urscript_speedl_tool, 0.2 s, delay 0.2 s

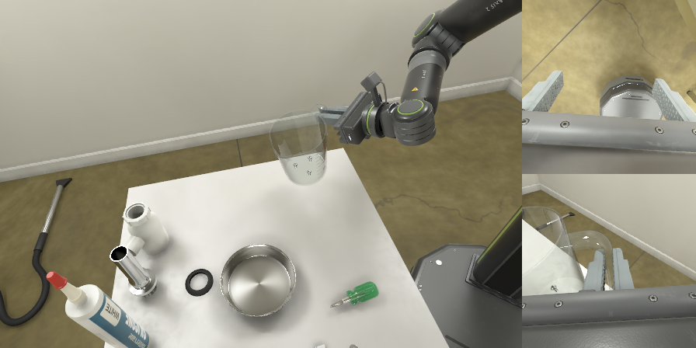R 101 453 601, -68 33 65, 63 -20 75, 9. L 503 532 -241, 0 100 0, -82 0 58, 110. Camera 640, -7 73 68, 100 9 0

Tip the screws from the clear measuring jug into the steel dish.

speedl(in_tool([0.092, -0.086, 0.018, 0.21, 0.14, -0.66]), a=5) # right
rq_move(255) # right
speedl(in_tool([0.000, 0.000, 0.000, 0.00, 0.00, 0.00]), a=5) # left
rq_move(0) # left
